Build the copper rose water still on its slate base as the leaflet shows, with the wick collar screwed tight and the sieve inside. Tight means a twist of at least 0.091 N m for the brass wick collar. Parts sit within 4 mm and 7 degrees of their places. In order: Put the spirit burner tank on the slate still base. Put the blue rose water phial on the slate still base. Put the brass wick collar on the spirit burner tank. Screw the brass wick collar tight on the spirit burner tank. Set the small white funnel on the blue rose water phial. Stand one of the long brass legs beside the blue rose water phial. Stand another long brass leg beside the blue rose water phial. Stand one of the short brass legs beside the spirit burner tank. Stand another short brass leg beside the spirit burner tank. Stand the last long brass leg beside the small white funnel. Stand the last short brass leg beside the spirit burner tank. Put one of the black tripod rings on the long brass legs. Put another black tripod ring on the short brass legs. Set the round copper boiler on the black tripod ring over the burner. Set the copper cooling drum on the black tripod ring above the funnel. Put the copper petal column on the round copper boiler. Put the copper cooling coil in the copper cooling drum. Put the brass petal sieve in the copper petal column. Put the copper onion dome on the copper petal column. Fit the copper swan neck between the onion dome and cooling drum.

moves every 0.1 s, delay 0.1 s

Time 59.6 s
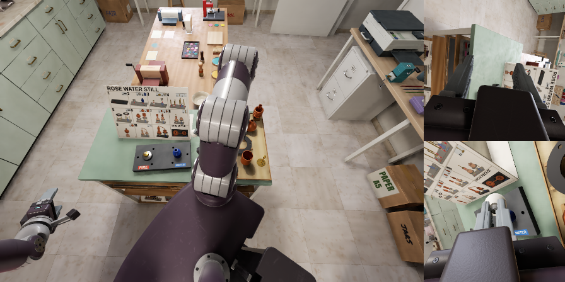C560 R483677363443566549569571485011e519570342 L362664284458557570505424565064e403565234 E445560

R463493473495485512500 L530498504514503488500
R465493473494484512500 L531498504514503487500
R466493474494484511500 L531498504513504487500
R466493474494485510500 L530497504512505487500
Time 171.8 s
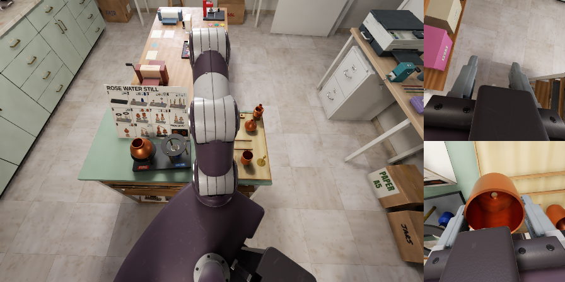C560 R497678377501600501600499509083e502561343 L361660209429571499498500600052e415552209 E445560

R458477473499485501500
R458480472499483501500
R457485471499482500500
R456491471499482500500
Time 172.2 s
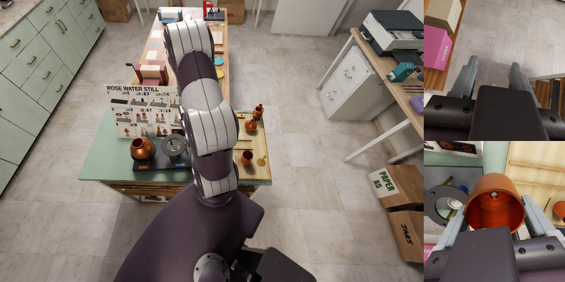C560 R479669366501600501595499532083e492553332 L361660209429571499498500600052e415552209 E445560

R456496472499482501500
R458499473500482501500
R467504479500486501500
R478507485499491501500
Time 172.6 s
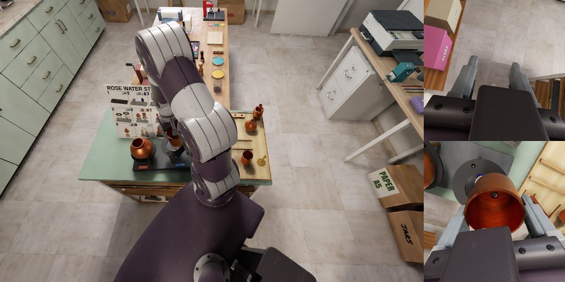C560 R461668354501600502583498556083e482551324 L361660209429571499498500600052e415552209 E445560

R490505492499495501500
R497501498
hold
hold
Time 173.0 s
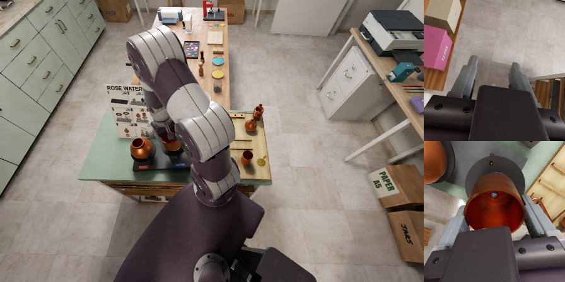C560 R457670351500600501579500561083e478552324 L361660209429571499498500600052e415552209 E445560

R501498499
hold
R500500500
R501504502
R501506502
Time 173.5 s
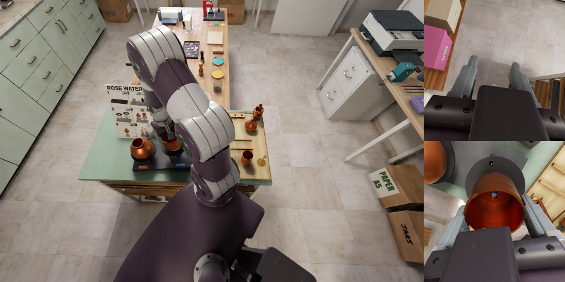C560 R457671352500600501579500561083e478553324 L361660209429571499498500600052e415552210 E445560

R501507501
R501506500
R501506500
R501504499
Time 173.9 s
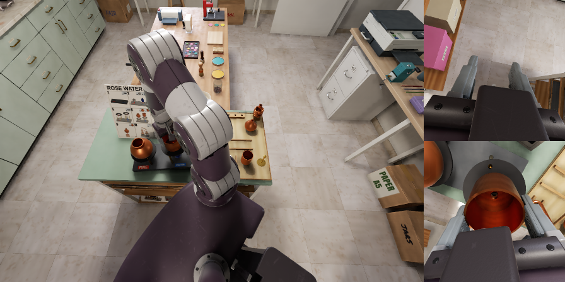C560 R457674352500600501579500561083e477555326 L361660209429571499498500600052e415552209 E445560

R501501499
hold
R501500500500500500500
hold
R501500499500500500514
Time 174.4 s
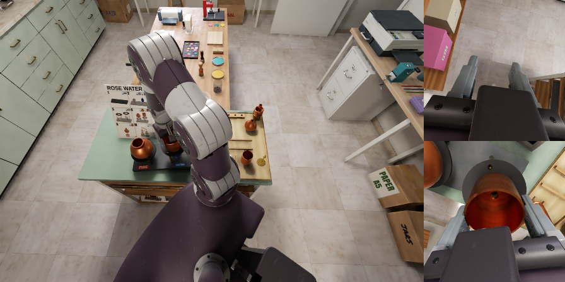C560 R457675353500600501579500561083e477556327 L361660209429571499498500600052e415552210 E445560

hold
hold
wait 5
R502500500
hold
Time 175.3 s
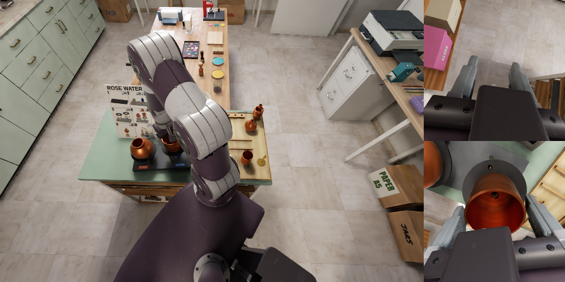C560 R457675352500600501579500561094e477556327 L361660209429571499498500600052e415552209 E445560

hold
R501499500
hold
R501497500
R501485499
R503473499500501500500
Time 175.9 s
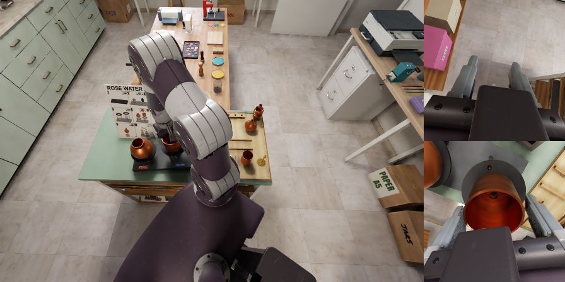C560 R457674352500600501579500561094e477556327 L361660209429571499498500600052e415552209 E445560

R517470497500505500500
R533475496501509501500
R545486496501514501500
R552498495501517501500
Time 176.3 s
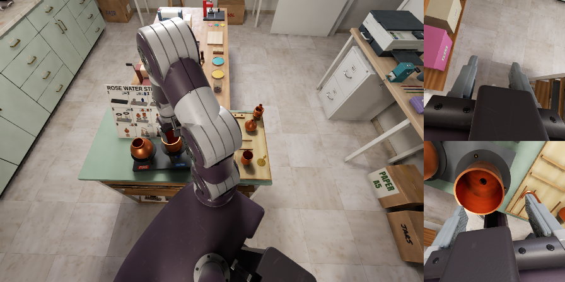C560 R466663352498600502585500553094e485547320 L361660209429571499498500600052e415552210 E445560

R552504495501518500500
R550506495501519499480
R547510495501520499500
R546513495501520499500
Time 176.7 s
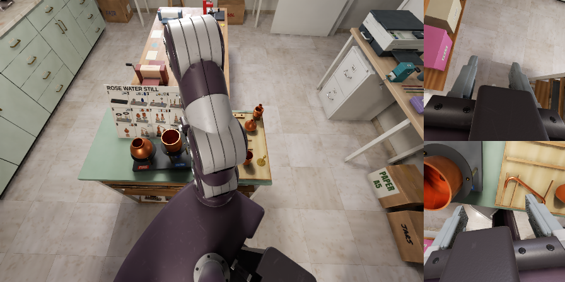C560 R490666350498600504597501524074e499545319 L361660209429571499498500600052e415552210 E445560

R543515495501519499500
R542516496502519499500
R542517496502520499500
R541517496501520499500
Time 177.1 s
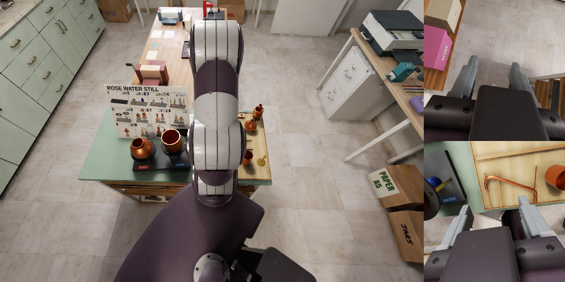C560 R506672349499600506600501499074e505548322 L361660209429571499498500600052e415552209 E445560

R540517496501519499500
R540516496502518498500
R542517495502518499500
R544519494501519499500
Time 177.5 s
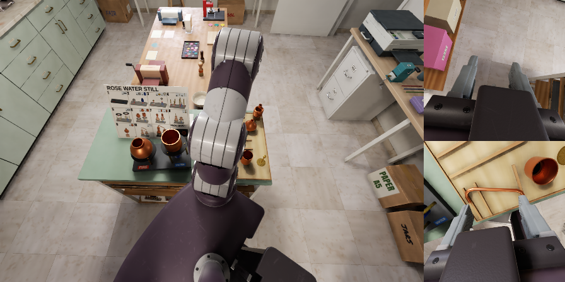C560 R522679348502600508596500472074e515553326 L361660209429571499498500600052e415552209 E445560

R546521494502519499500
R548522494502519499500
R541518494502515499500
R532513495502511499500
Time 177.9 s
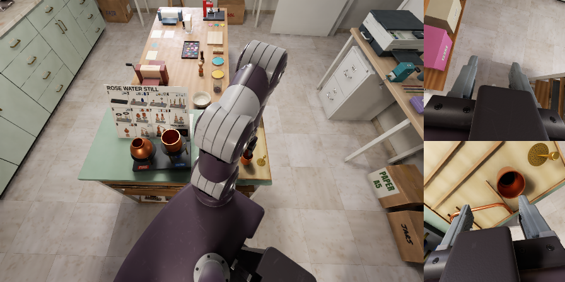C560 R541688346505600508585500447074e529561329 L361660209429571499498500600052e414552209 E445560

R519507497501507500500
R508502498
hold
hold
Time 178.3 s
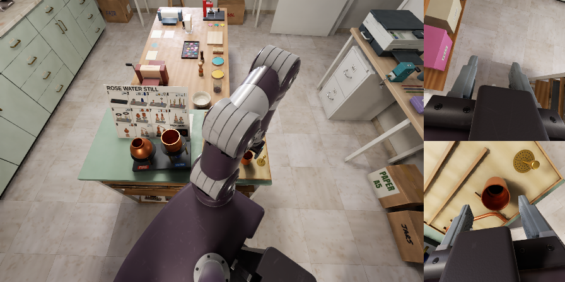C560 R548691345506599509580501440074e537565330 L361660209429571499498500600052e414552209 E445560

R501510500500499499500
R502521500e507519510
R502526500e512524513
R502526501e511524514
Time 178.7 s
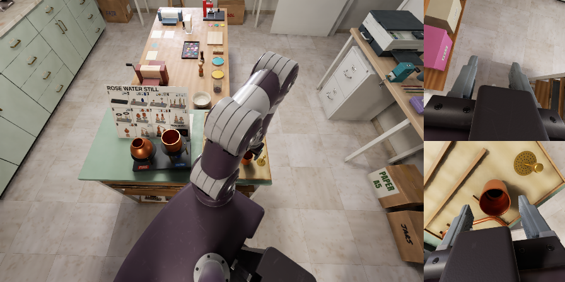C560 R548697346506599509580500441074e538570332 L361661209429571499498500600052e414552210 E445560

R500521500
R499514499501500499500
R499507499
hold
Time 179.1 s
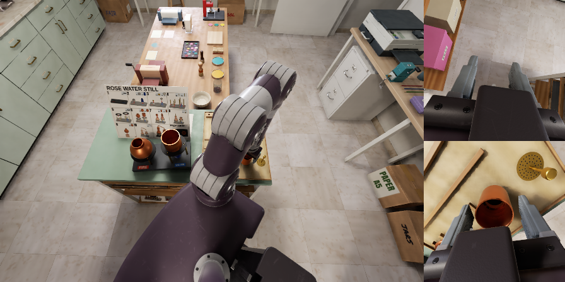C560 R548705345507599509580500441074e542578336 L361660209429571499498500600052e414552209 E445560

hold
R500499499500500500460
R500499499500500500460
R500499500500500500460
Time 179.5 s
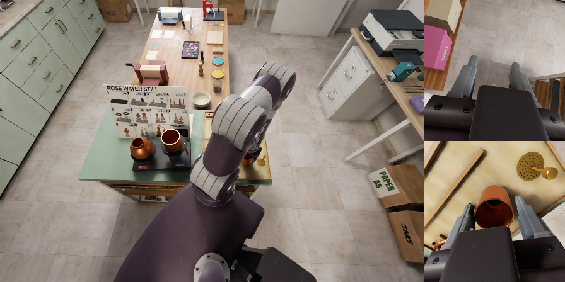C560 R549705345507599509580500441054e542579336 L361660209429571499498500600052e414552209 E445560

R500500500500500500490
R500500500500500500490
R500500500500500500490
hold
hold
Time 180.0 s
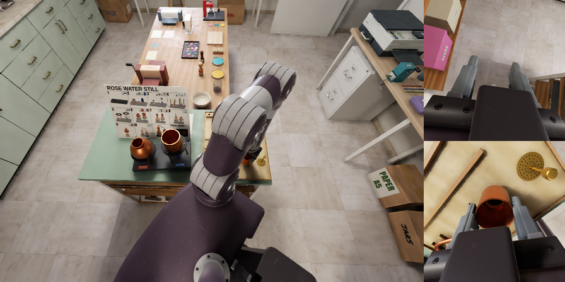C560 R549705346507599509580500441054e542579337 L361660209429571499498500600052e414552210 E445560

hold
hold
R498486500
R494473500500498500500
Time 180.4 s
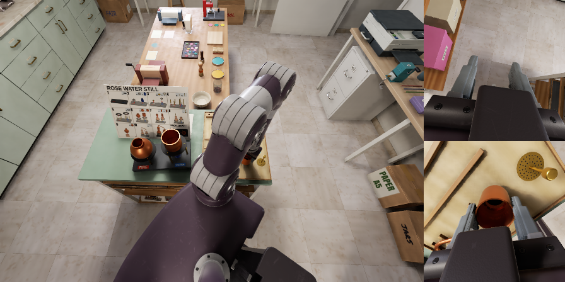C560 R548705346507599509580500441054e541576336 L361660209429571499498500600052e414552209 E445560

R482465500500494500500
R469462500500489500500
R460465500500485501500
R455468501499482501500
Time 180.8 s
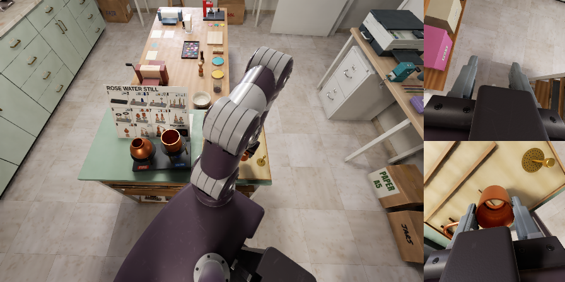C560 R541692346507599510585499448054e533565333 L361660209429571499498500600052e414552209 E445560

R456471501499482501500
R457473501500481501500
R459474502500481501500
R459474501500481500500
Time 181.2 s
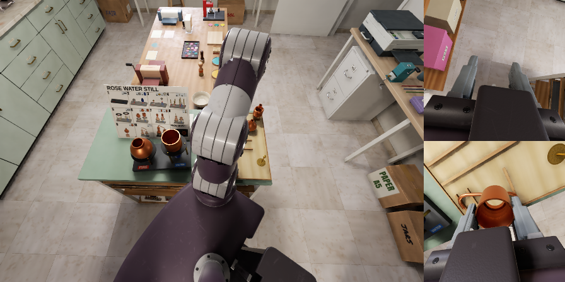C560 R524679346504599511596499472054e518553327 L361660209429571499498500600052e415552209 E445560

R459475500499481500500
R458475501499481500500
R458475501500482501500
R459476501500482501500
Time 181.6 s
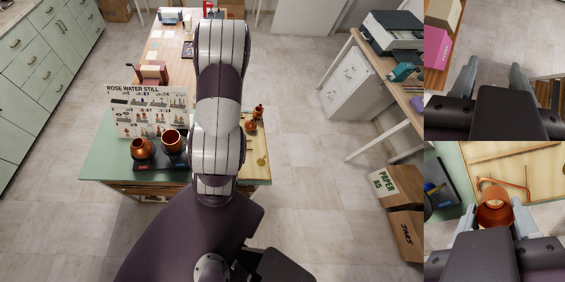C560 R507668347501599511600499500054e506545318 L361660209429571499498500600052e415552210 E445560

R459477500499481501500
R459477501499481501500
R457478501499481501500
R455480502499481501500
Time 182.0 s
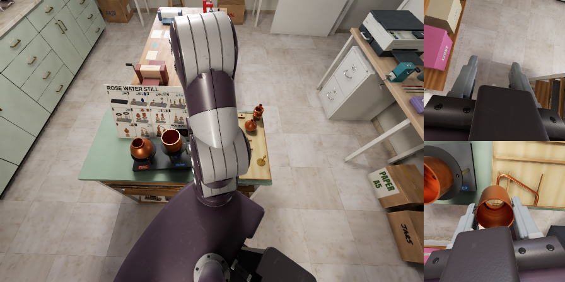C560 R490658347499599511596498527054e500539309 L361660209429571499498500600052e415552210 E445560

R452484501499481501500
R449487502499481502500
R447491502499482502500
R446495502500484501500
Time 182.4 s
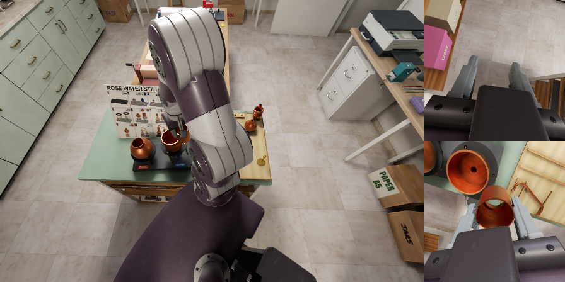C560 R469651348496599509585498552054e494538307 L361660209429571499498500600052e415552210 E445560

R446500501500485501500
R446504501500486501500
R447509502499487501500
R447513502499489502500
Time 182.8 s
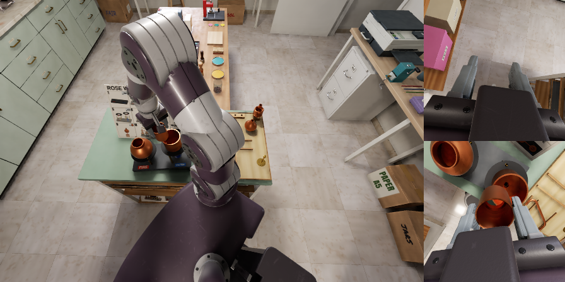C560 R443651349494600508570498572054e479544313 L361660209429571499498500600052e415552210 E445560

R448515502500490502500
R450516501500491501500
R462516500500493501500
R475515500
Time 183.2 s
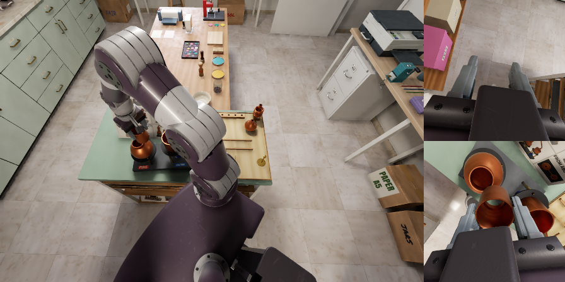C560 R424657349494600506560499580054e468551317 L361660209429571499498500600052e415552209 E445560

R488509500500498501500
hold
hold
hold
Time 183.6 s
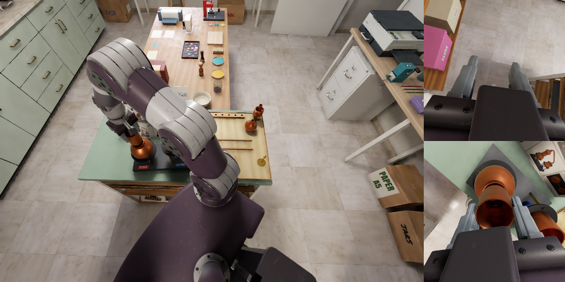C560 R417662349493600506557500582054e462555318 L361660209429571499498500600052e415552209 E445560

R500502500501500502500
R500504500
R501506499501500502500
R501508499
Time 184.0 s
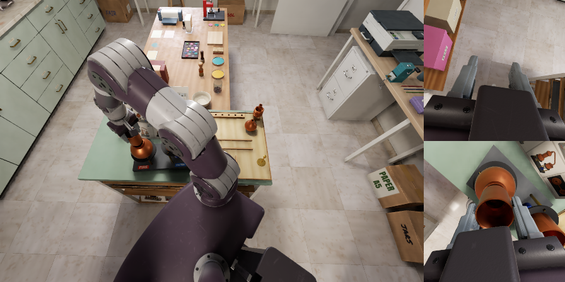C560 R417663349491599506557500582054e462556318 L361660209429571499498500600052e415552209 E445560

R501509500
R501508500
hold
R501500500
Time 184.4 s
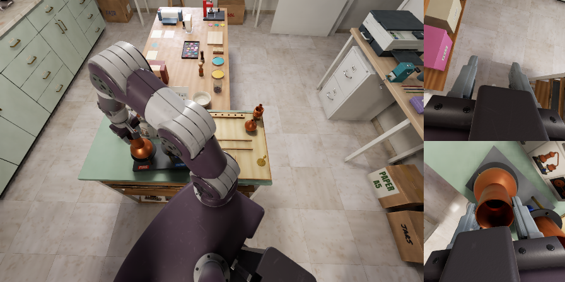C560 R416667349490599507557500582054e461558319 L361660209429571499498500600052e415552209 E445560

hold
hold
R501500499500500500514
hold
R501500500
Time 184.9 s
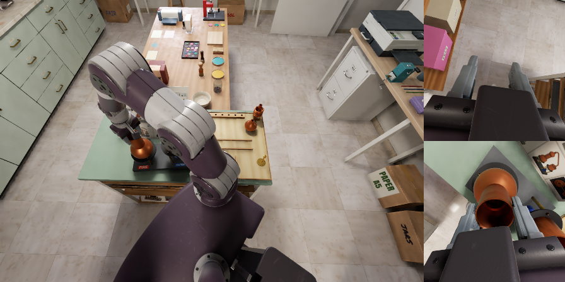C560 R417667349490599507557500582066e461558319 L361660209429571499498500600052e415552210 E445560

hold
hold
hold
R501485500
R505473501500501500500
